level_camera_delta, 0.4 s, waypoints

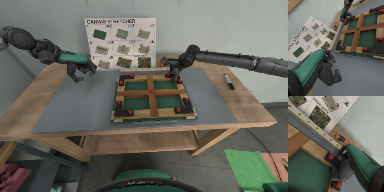R 174 426 512, 4 100 1, -7 0 100, 22, tips 17 21 107, 17 71 108, 7 44 65, -10 42 57, -22 41 52. L -247 317 367, 0 100 -1, -67 0 -74, 13, tips 17 -27 107, 18 -67 108, 7 -43 74, -10 -40 66, -22 -39 60. Base. Head -3 46. Camera 464, 0 77 64, 100 0 0

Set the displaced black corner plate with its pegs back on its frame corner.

R500491500500500500502t499498500i499502500m500500508r500499507l501497506 L500500500500500500501t500501500i501500500m500500500r500500500l500500499 B500500500 E500500
